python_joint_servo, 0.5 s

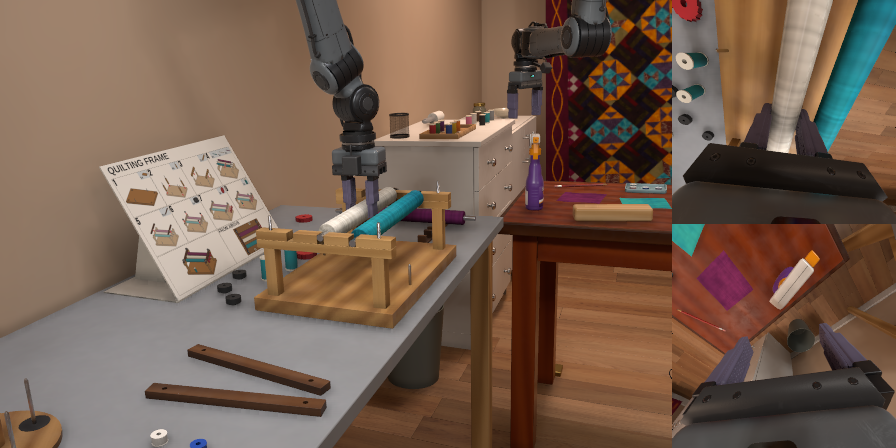R joints -1 -1 28 95 4 -94 -31, 380 -430 1037, 0 0 -100, 0 100 0, 94. L joints -13 76 -68 107 -11 -30 -150, 77 418 948, -1 0 -100, -87 -50 1, 35. Torso joints 747. Base. Camera -933 1165 1262, 80 -54 -26, -57 -82 -6
right.servo_j([-0.019, -0.009, 0.483, 1.662, 0.062, -1.644, -0.545])
right.gripper.move(0.094)
left.servo_j([-0.220, 1.333, -1.183, 1.862, -0.188, -0.518, -2.616])
left.gripper.move(0.035)
torso.move(0.747)
base.move(0.000, 0.000, 0.000)

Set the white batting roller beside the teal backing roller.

left.servo_j([-0.218, 1.319, -1.184, 1.844, -0.185, -0.512, -2.622])
left.gripper.move(0.048)
